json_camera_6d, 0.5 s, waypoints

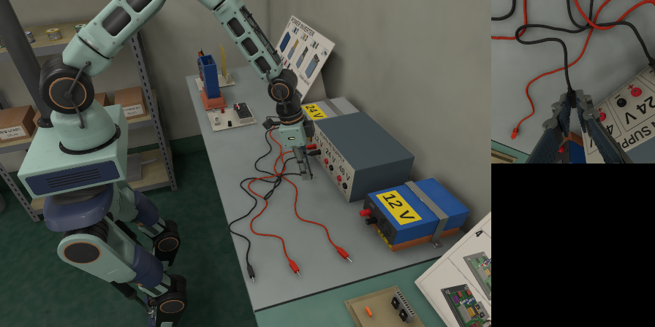R 180 24 971, 31 79 54, 28 -61 74, 12. Base. Camera 731, -7 -78 -63
{"arm": {"position": [0.180, 0.024, 0.971], "rotation": [-0.909, 0.075, 0.410, 0.282, -0.614, 0.737], "gripper": 0.012}, "base": [0.000, 0.000, 0.000]}

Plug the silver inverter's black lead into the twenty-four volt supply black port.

{"arm": {"position": [0.197, 0.000, 1.017], "rotation": [-0.935, 0.346, 0.073, -0.166, -0.612, 0.774], "gripper": 0.000}, "base": [0.000, 0.000, 0.000]}
